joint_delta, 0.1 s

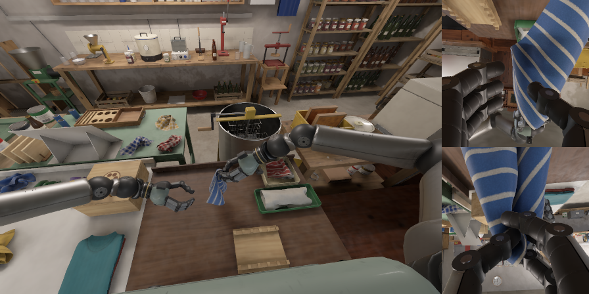R joints 81 59 -96 119 -35 16 -28, 454 -56 279, 0 79 -62, -100 0 0, 0, tips 0 -3 144, 23 -5 143, 0 14 149, -23 -4 143. L joints 76 62 -115 111 -11 34 -44, 411 88 204, -8 -92 -38, 100 -8 -1, 26, tips 0 22 145, 23 -21 146, 0 -21 147, -23 -21 146. Torso joints 851. Base. Camera 135 -9 778, 68 -8 -73, -11 -99 0

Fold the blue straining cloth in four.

Rt500516491i500500500m500482493r500499500 L472479504486525505497500t500500500i500500500m500500500r500500500 B500500500
